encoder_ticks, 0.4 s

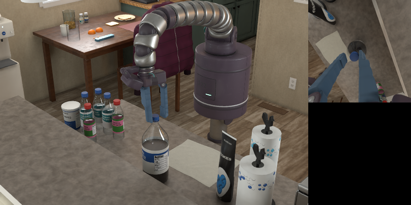R joints -25 24 9 4 2 30 114, 721 200 293, 4 15 -99, 96 -27 0, 48. Torso joints 436. Camera 1734 1261 1105, -62 -64 -45, -71 70 -1
1761,2316,2147,2089,2076,2390,3347,48,436

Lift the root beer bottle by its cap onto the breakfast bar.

1742,2283,2267,2163,2282,2313,3065,48,436
